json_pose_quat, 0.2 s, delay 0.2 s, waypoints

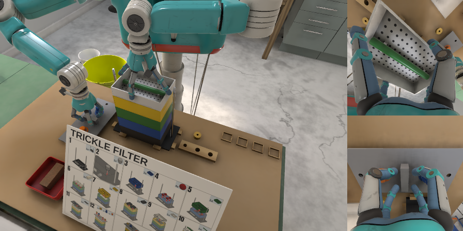R 339 -320 56, 0 0 -100, -39 92 0, 44, tips 0 -29 122, 28 0 122, 0 28 122, -28 0 122. L 358 -93 260, 1 0 -100, 88 -47 1, 114, tips 0 64 124, 92 0 112, 0 -64 124, -90 0 113. Base. Camera 860 -15 702, -65 3 -76, -1 100 5
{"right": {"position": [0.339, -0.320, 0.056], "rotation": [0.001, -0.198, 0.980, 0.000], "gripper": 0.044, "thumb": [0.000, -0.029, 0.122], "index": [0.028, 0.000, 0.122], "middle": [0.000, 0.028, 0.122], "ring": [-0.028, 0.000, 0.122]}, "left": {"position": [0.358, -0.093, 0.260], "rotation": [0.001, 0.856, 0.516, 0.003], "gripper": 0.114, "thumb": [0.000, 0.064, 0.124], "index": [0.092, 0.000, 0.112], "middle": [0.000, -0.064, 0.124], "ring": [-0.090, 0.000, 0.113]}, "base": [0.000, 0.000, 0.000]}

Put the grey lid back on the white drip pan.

{"right": {"position": [0.338, -0.321, 0.049], "rotation": [0.002, -0.198, 0.980, 0.000], "gripper": 0.047, "thumb": [0.000, -0.030, 0.124], "index": [0.030, 0.000, 0.123], "middle": [0.000, 0.031, 0.123], "ring": [-0.030, 0.000, 0.123]}, "left": {"rotation": [0.005, 0.855, 0.518, 0.004], "gripper": 0.100, "thumb": [0.000, 0.031, 0.124], "index": [0.087, 0.000, 0.116], "middle": [0.000, -0.013, 0.118], "ring": [-0.085, 0.000, 0.117]}, "base": [0.000, 0.000, -0.001]}
